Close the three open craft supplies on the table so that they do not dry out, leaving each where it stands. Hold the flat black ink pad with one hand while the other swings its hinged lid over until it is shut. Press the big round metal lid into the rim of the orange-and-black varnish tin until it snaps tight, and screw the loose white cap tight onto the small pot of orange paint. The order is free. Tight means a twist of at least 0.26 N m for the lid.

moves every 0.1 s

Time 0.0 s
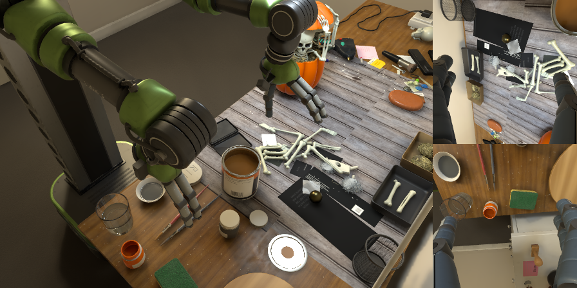C548 R476636340500600500574500433126t500425646i512574647m488574647e422550375 L547636398536588468435548559126t500575645i512426647m488426647e474577463

R496498502 L499499501t500499500i500501500m500501500
R499499495498500496500 L496503504501504497500t500498501
R502501484495500491500 L493510510503511492500t500491503i500507502m500507502
R503505473492500484500 L487518517506520487500t500496500i500504500m500504500
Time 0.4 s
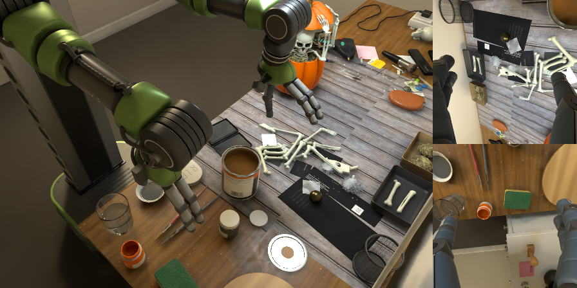C548 R478637336507600497574493433126t500425646i512574647m488574647e420553375 L546638400538586467443550565125t500571647i512429647m488429647e472579465

R504506464489500479500 L484523522508527483500t500493502i500506502m500506502
R504506460487500477500 L480526525510531481500t500484503i500513503m500513503
R503505460485500476500 L479527526511532480500t500499500i500502500m500502500
R502503463485500476500 L479526527511532481500t500492501i500507501m500507501
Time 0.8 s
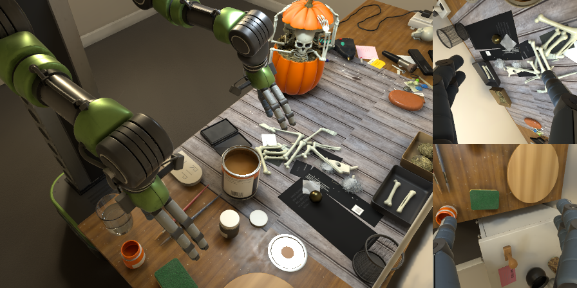C548 R480639321535592481568462437126t500425646i512574647m488574647e409567377 L540648408544581461485549586107t500562649i512438649m488438649e458591474

R500502466484501476500 L480525528512532481500t500506497i500496498m500496498
R499499469484501476500 L479523529512532481500t500508497i500494498m500494498
R497498472483501476500 L479521530513532481500
R495496474483500477500 L478520530513532482500
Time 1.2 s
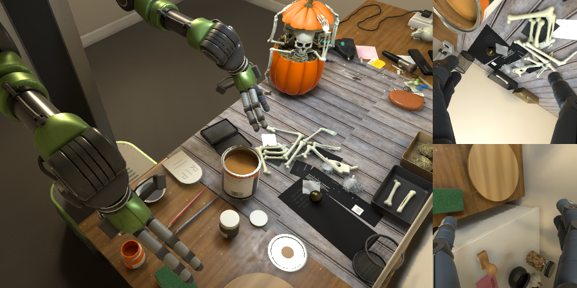C548 R481639309560572464551432447126t500425646i512574647m488574647e397579381 L532656418545578456532533589120t500569646i512432647m488432647e443599488

R494495476483501478500 L478518529514531482500
R493495478483501479500 L478517529514531483500
R493495483485502482500 L477516529514531483500
R494496489489502487500 L479515527513528485500
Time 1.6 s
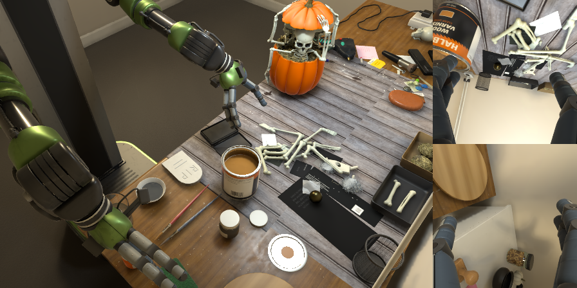C548 R479637302573549453533414461126t500425646i512574647m488574647e387587386 L525662428543577452565510575122t500570646i512432647m488432647e430602502

R496497495494501493500 L482512522511523488500
L488508515507515492500
L493503507503508496500
hold
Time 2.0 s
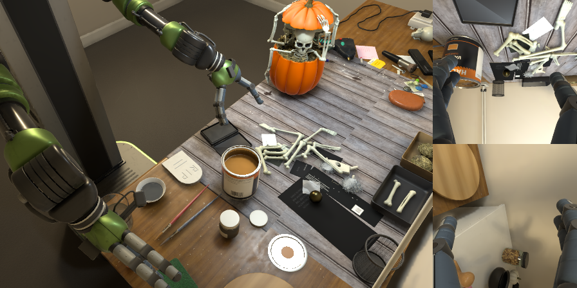C548 R478636300575542449527410465126t500425646i512574647m488574647e384589387 L520665434541577451581494559122t500570646i512432647m488432647e423602509

hold
L500500501
hold
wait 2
R499498502 L500499502
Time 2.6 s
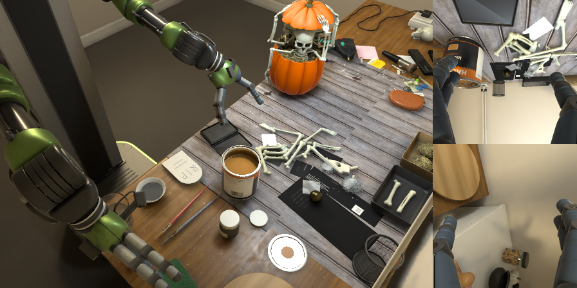C548 R479636300575542450527410465126t500425646i512574647m488574647e384589387 L520665434541577451581494558122t500570646i512432647m488432647e423602509

hold
hold
L499499501
hold
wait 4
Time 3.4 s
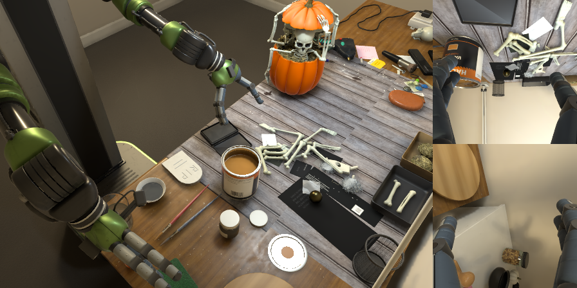C548 R478636300575542450527410465126t500425646i512574647m488574647e384589387 L520665434541577451581494558122t500570646i512432647m488432647e423602509

R499498501e501505499 L499498501e500505500
Re500508499 Le500508500
Re500511499 Le499511501
Re501511499 Le500511500
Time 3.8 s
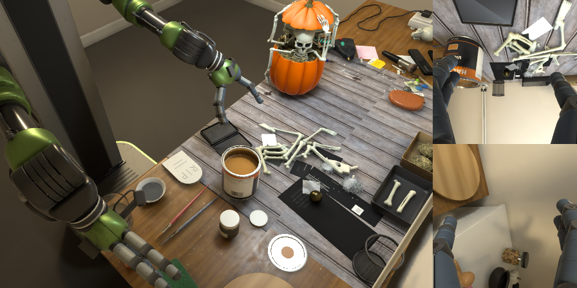C548 R478636301575542450527410465126t500425646i512574647m488574647e384591388 L520665434541577451581494558122t500570646i512432647m488432647e422604510

Re501512499 L500499500e500513500
Re501514499 Le499515501
Re501516499 Le499517501
Re501517499 Le499518501
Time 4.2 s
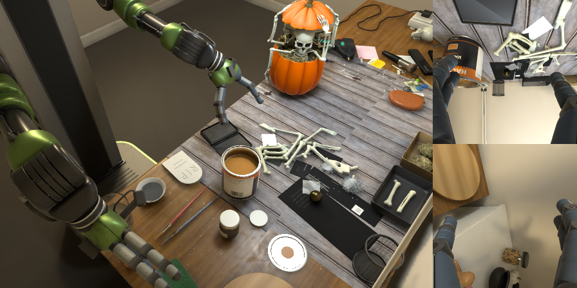C548 R478636301575542450527410465126t500425646i512574647m488574647e384597388 L520665434541577451581494558122t500570646i512432647m488432647e422609511

Re501518498 Le499519501
Re502519498 Le499521501
Re502521497 Le499523501
Re503522497 Le500524500
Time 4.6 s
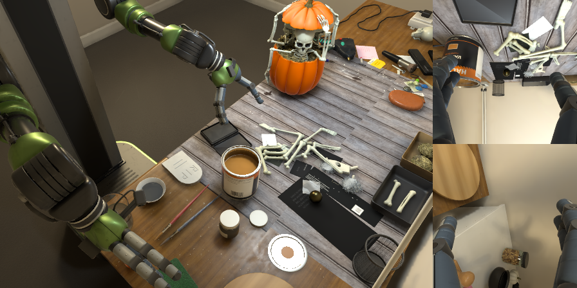C548 R478636301575542450527410465126t500425646i512574647m488574647e384604387 L520665434541577451581494558122t500570646i512432647m488432647e421617511

Re503522496 Le500525500
Re503522496 Le501525499
Re504521496 Le501525499
Re504521496 Le502524498
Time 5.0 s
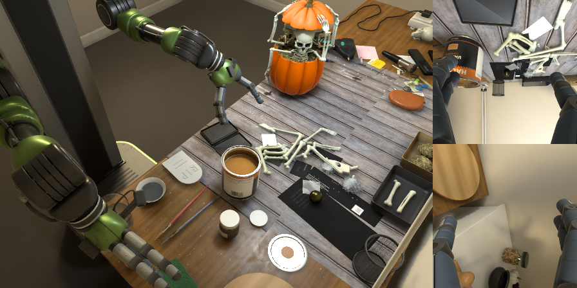C548 R478636301575542450527410465126t500425646i512574647m488574647e385612387 L520665434541577451581494558122t500570646i512432647m488432647e421626511

Re504520495 Le502524498
Re504520495 Le503524497
R500498500e505519494 Le503524497
Re505519494 Le504524497
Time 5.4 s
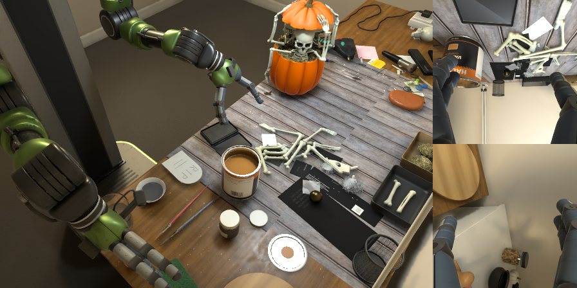C548 R478635301575542450527410465126t500425646i512574647m488574647e386620385 L520665434541577451581494558122t500570646i512432647m488432647e421635511

Re505519494 Le504524496
R499499501e505519494 Le505525496
Re505519494 Le505525495
Re506519493 Le506525495
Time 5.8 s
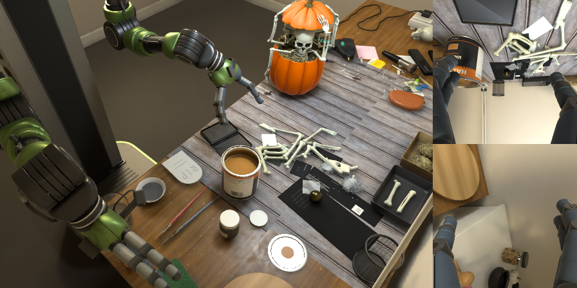C548 R478635300575542450527410465126t500425646i512574647m488574647e388627383 L520665434541577451581494558122t500570646i512432647m488432647e423644510

Re506518493 Le506525494
Re506518493 Le506525494
Re506517493 Le507525493
Re506517493 Le508525493
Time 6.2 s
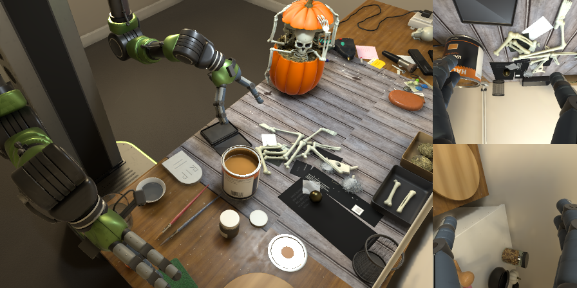C548 R478635300575542450527410465126t500425646i512574647m488574647e390634381 L520665434541577451581494558122t500570646i512432647m488432647e425653508

Re506517493 Le508525492
Re506515493 L499500501e508523492
R500500501e505512494 Le507519493
Re504510495 Le506515494
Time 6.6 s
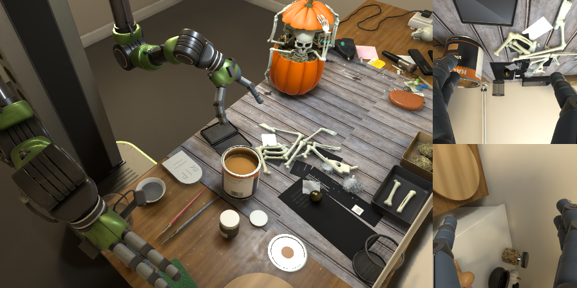C548 R478635300575542450527410465126t500425646i512574647m488574647e392640378 L520665434541577451581494558122t500570646i512432647m488432647e427661505

Re504508496 Le506512495
Re503507496 Le505511495
R499500501
Re502504497 Le504507496
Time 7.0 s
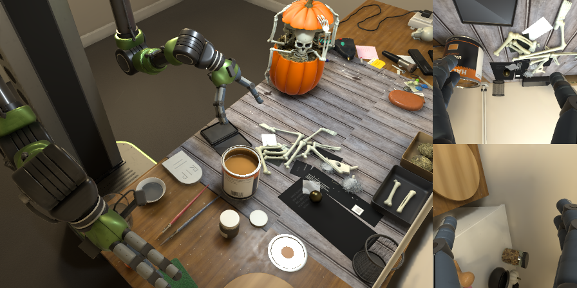C548 R478635301575542450527410465126t500425646i512574647m488574647e393643377 L520665434541577451581494558122t500570646i512432647m488432647e429665504

L500500501
hold
hold
hold
R505503509496493501500 L491507507501500501500
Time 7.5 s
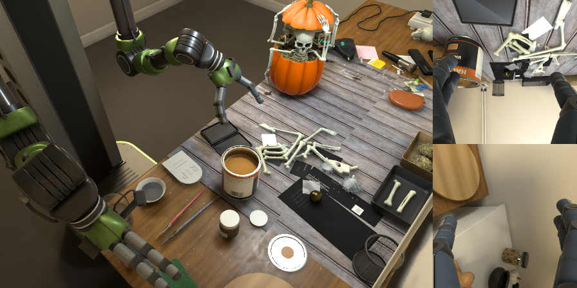C548 R478635301575542450527410465126t500425646i512574647m488574647e394643377 L520665434541577451581494558122t500570646i512432647m488432647e429666503

R512506518491486503500 L482514513503500503500
R520510529486478504500 L470522522505500505500
R525511537482473505500 L463527529506500507500
R529511542481470506500 L459531532506500508500
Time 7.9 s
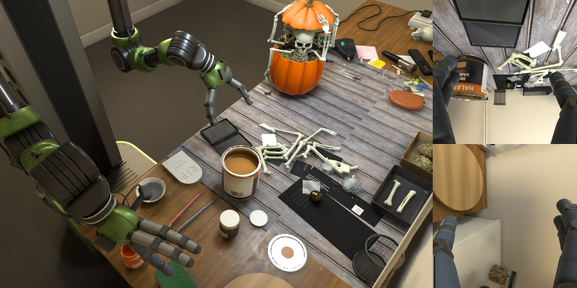C548 R485639310584539463537408487126t500425646i512574647m488574647e394646381 L511672441536582455581496558122t500570646i512432647m488432647e422666511

R530510544480470507500 L460530531506500508500
R530510544480470507500 L466525526506500507500
R531509545480469507500 L475518520505500506500
R531508546480469506500 L486510511
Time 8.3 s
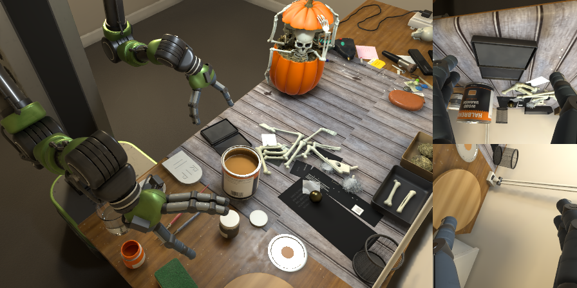C548 R495642324590540484543412521126t500425646i512574647m488574647e396647387 L499681450530587460581499558122t500570646i512432647m488432647e412664521

R531508547480469506500 L494504505
R530509548480470506500
R530508548479470507500 L499500501
R529507548479470506500
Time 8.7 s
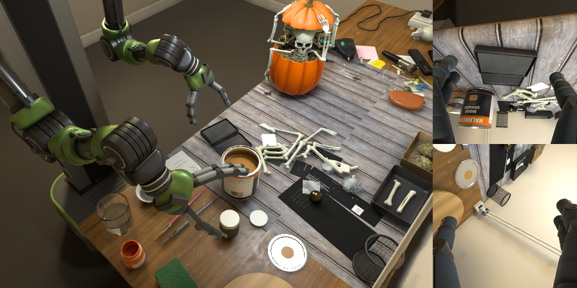C548 R507646342588546508533426558126t500425646i512574647m488574647e401647391 L497683452528588462581499558122t500570646i512432647m488432647e411664522

R529507548479470506500
R528508548479470506500
R527508548479470506500
R526509547478470505500
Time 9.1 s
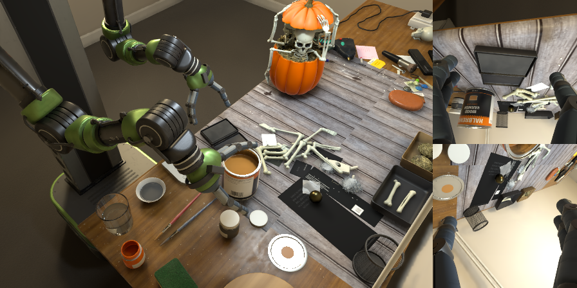C548 R519649363575559528507450586126t500425646i512574647m488574647e408644396 L496683452528588462581500558122t500570646i512432647m488432647e411664522

R526510547478470505500
R525510546478471505500
R524510545478471505500
R522512543477471504500
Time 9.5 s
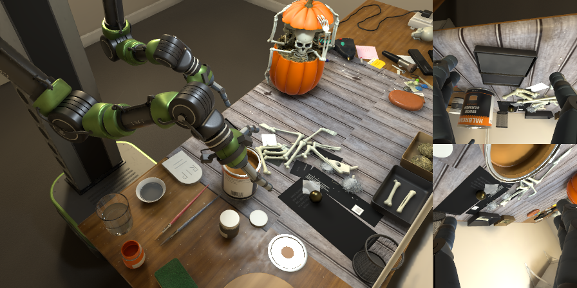C548 R528654380558573535475475594126t500425646i512574647m488574647e415640402 L497683452528588462581500558122t500570646i512432647m488432647e411664522

R521513542477471504500
R520515540477471503500
R519515539477472503500
R517517537477472503500
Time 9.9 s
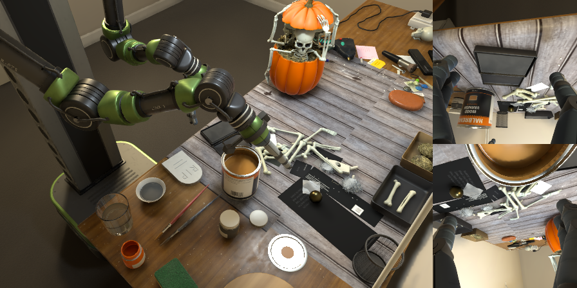C548 R536660395542586530442500581126t500425646i512574647m488574647e421636409 L497683452528588462581500558122t500570646i512432647m488432647e411664522

R516518536476472503500
R515520533476472502500
R514521531475472502500
R512523529475473501500
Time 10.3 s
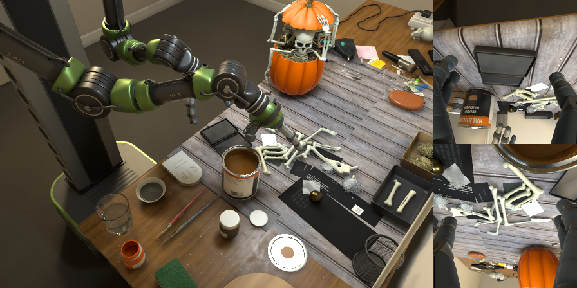C548 R541668407530594515417518552126t500425646i512574647m488574647e425633416 L497683452528588462581500558122t500570646i512432647m488432647e411664522

R511523527476474501500
R508521522480478501500
R506516515485484500500
R503509509491491500500
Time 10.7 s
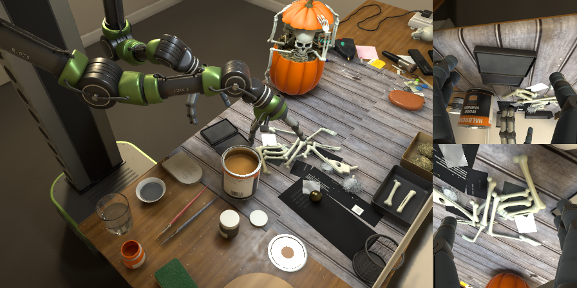C548 R545675415527596499406526523126t500425646i512574647m488574647e427631422 L497683452528588462581500558122t500570646i512432647m488432647e411664522

hold
hold
hold
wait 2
R498499499 L498499499
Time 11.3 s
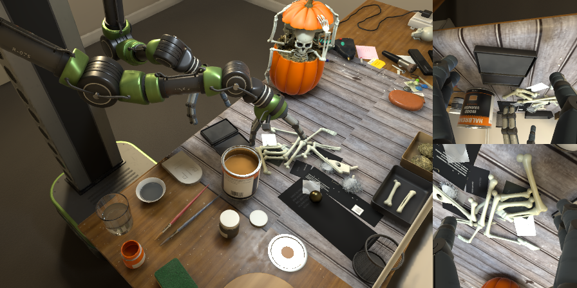C548 R546677416527596495405527516126t500425646i512574647m488574647e427630423 L497683452528588462581500558122t500570646i512432647m488432647e411664522

R498499498
L498499499
hold
hold
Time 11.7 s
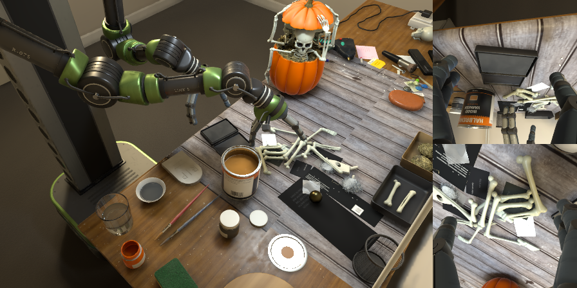C548 R546677416527596495405527516126t500425646i512574647m488574647e427630422 L496683452528588462582500558122t500570646i512432647m488432647e411664522

R498506500 L502508496
R498514500 L505517493
R498520500 L507522490
R499520500 L507521491500501501500
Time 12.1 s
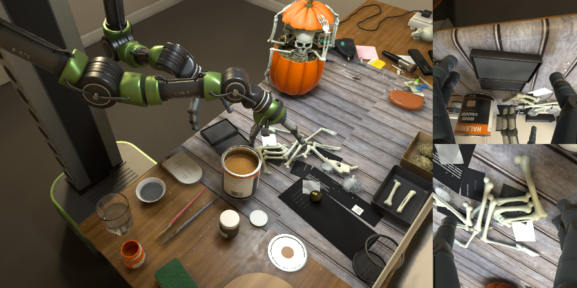C548 R545681416527596495405527516126t500425646i512574647m488574647e427631422 L498688450527588462582500558122t500570646i512432647m488432647e412664521

R498519501 L505517492
R498518501 L504514494t500496500i500503500m500503500
R498515501 L501509496t500488500i500511500m500511500
R498512500 L500505498
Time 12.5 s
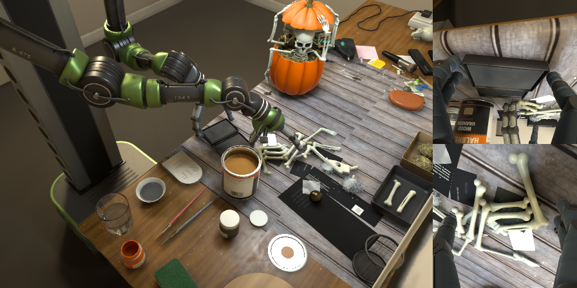C548 R545689416527596495405527516126t500425646i512574647m488574647e427630422 L500694447526589462582500557109t500563646i512438647m488438647e413664520

R498509500 Lt500489500i500510500m500510500
R498508501 L499500499t500498501i500501501m500499500
R497505502 L499500499t500492502i500506502m500503501
R496502504 Lt500485503i500511502m500508502
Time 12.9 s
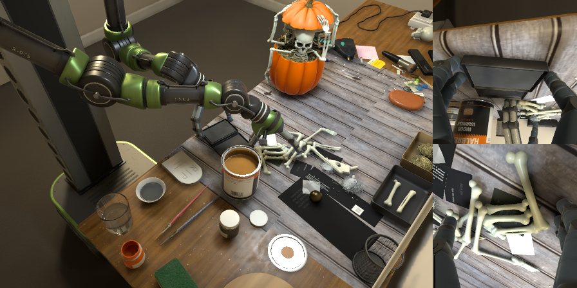C548 R545691416527596495405528516126t500425646i512574647m488574647e428630423 L500694447526588462582500557106t500561646i512438647m488440647e414664520

R495502505 Lt500484502i500513502m500511502
R495501505 Lt500483501i500515501m500512501
R495501504
R497501502501500499500
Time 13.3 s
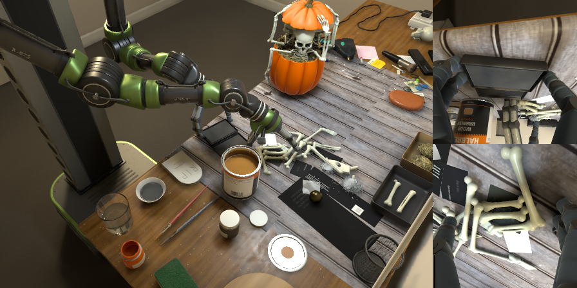C548 R544691418527596495405527516126t500425646i512574647m488572647e427631423 L500694447526588461582501557103t500560646i512438647m488442647e414664520

Rm500502499 Lm500510501
Rm500503499
Li500517502
Rm500503499
R497497501
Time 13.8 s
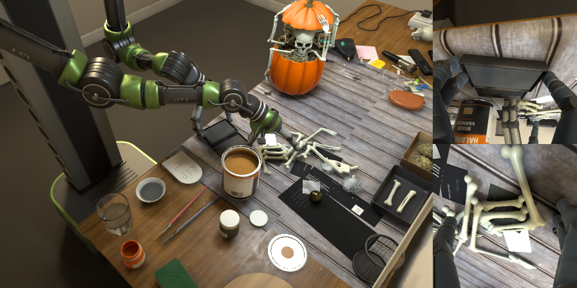C548 R544691418527596496405527516126t500425646i512574647m488572647e426631423 L500694447526588461582501558102t500559646i512438647m488444647e414664520

R497493501m500504499
R498488501
R498485501m500505498
R496481502502501501500
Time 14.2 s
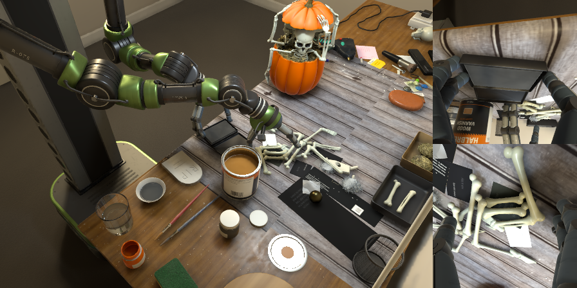C548 R544688418528596496405528516126t500425646i512574647m488572648e425633423 L500694447526588461582501558102t500559646i512438647m488444647e414664520

R492477503503501502500m500505497
R486473506504500503500m500506497
R480472509505500503500m500508496
R474475514504500503500m500510496
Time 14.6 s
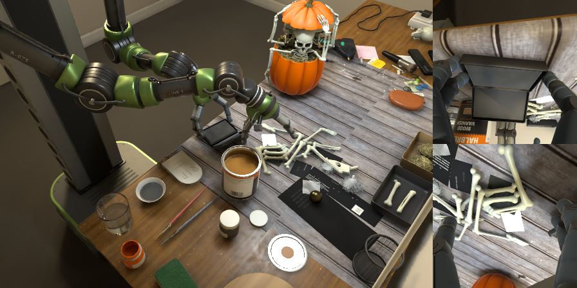C548 R539678420524597501404524517126t500425646i512574647m488574646e423635423 L500694447526588461582501558101t500559646i512438647m488444647e414664520

R471479517503500503500m500510496 Li500518502m500506501
R470483520502500502500m500501500 L499501500501500499500
R470490521503500502500m500496502
R472503520506500504500
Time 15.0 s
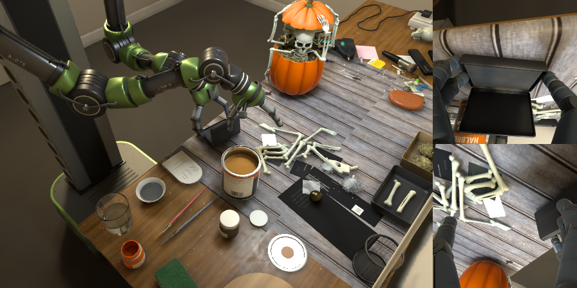C548 R528673428522597504404521518126t500425646i512574647m488577646e416642425 L500694447527588461582501558101t500559646i512438647m488444647e414664520

R477515517510500507500
R484524515512500509500
R490528515512500509500
R493526517510500507500
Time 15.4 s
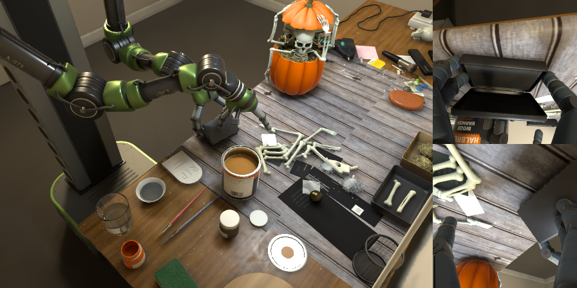C548 R523682434512598518402508520126t500425646i512574647m488575646e414644425 L500694447527588461582501558101t500559646i512438647m488444647e414664520

R494522520507500505500
R494517519505500503500
R493517517
R493514511
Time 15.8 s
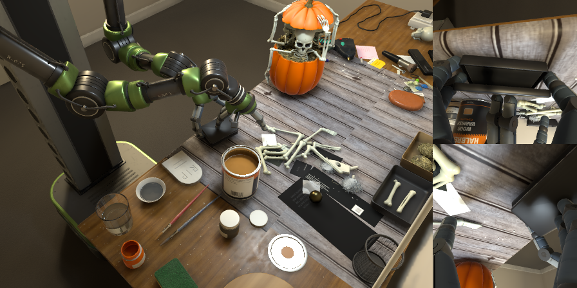C548 R521687440507597523402502520126t500425646i512575646m488574646e414644426 L500695447527588461582501558104t500560645i512438647m488440646e413664520

R491516508 Li500516502m500511502
R490515505
R491513504 Lt500485502m500516502
R492512503i500497501
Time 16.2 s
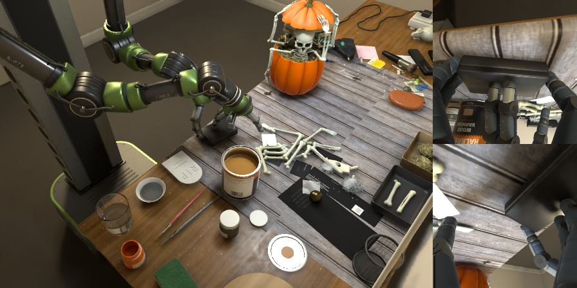C548 R519690442506597524402501520126t500425646i512577645m488574647e412645427 L500695447526588462582500558105t500560645i512438647m488438647e414664520

Ri500496502
Ri500495503
Ri500494503
Ri500493503
R497507500i500492503 Lt500489502i500512502m500511502
R497499500i500491503 L500499500t500496501i500504501m500504501
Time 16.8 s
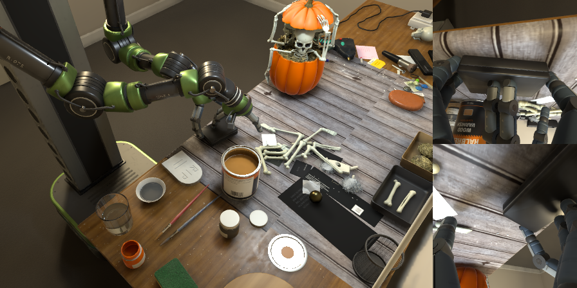C548 R518690442505597524402500520126t500425646i512578645m488574647e413645427 L500695447526589462582500558105t500560646i512438647m488438647e414664520

R497489500i500491504 L500498500t500501500i500499500m500499500
R498476500i500491504 Lt500502500i500498500m500498500
R499466500i500496502 L498496501t500503500i500497500m500497500
R499466499i500502499 L495487505t500504500i500496500m500496500
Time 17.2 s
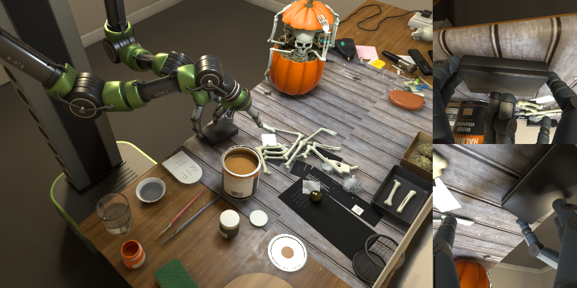C548 R518685442507597523402502520126t500425646i512569649m488574647e412646427 L500695447527588462582500558110t500563645i512436646m488436647e414664520

R499471499i500505498 L492478509t500508500i500494500m500494500
R499482500 L491474511t500506500i500496500m500496500
R499491500 L491476511
L494484507
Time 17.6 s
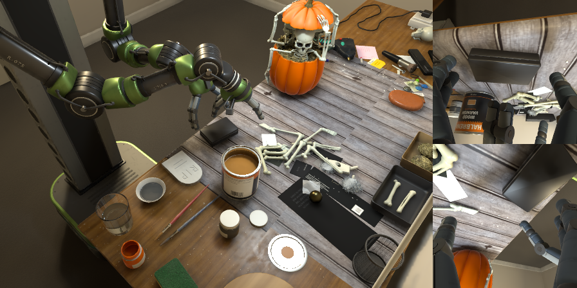C548 R518676442508597523402503520126t500425646i512573647m488574647e413645427 L498687450527588462582500558123t500570645i512430646m488431646e412664521

L497492503
hold
hold
hold
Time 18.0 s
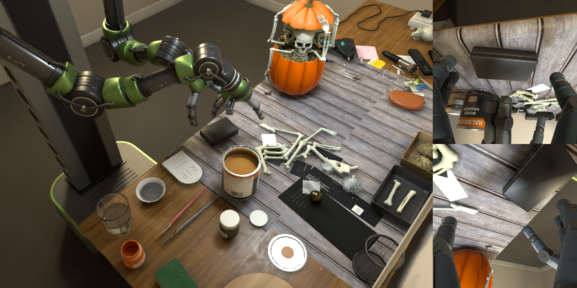C548 R518676442508597523402503520126t500425646i512573647m488574647e413645427 L497684451527588462582500558123t500570645i512430646m488431646e412664521

R502492490497502504500t500508500i500492500m500491500 Lt500491500i500509500m500509500
R504483479494504508500t500512500i500489500m500488500 Lt500488500i500513500m500512500
R505472463490506512500t500511500i500490500m500489500 Lt500488500i500512500m500512500
R502466452487508514500t500510499i500491499m500489499 L500499500499501500500t500489500i500512500m500511500
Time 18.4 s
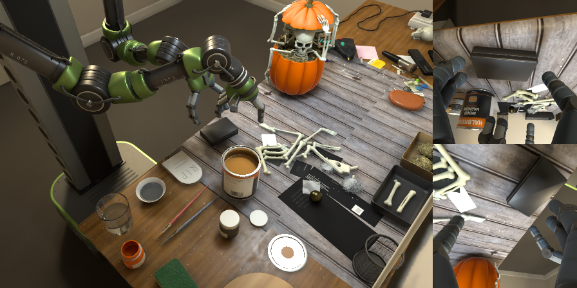C548 R519669433499599515403495526109t500437646i512563647m488562647e419640426 L497684451527588462582500558099t500558646i512443646m488442647e412664521

R495464443485510514500t500511499i500490499m500489499 L506499500495506502500t500488500i500512500m500512500
R487466439483512513500t500511500i500490500m500489500 L515498499490512503500t500488500i500512500m500512500
R479473437482512511500t500512500i500489500m500488500 L530491491485516502500t500489500i500512500m500512500
R473480436481512509500t500513500i500488500m500487500 L543483481484517500500t500499500i500501500m500501500
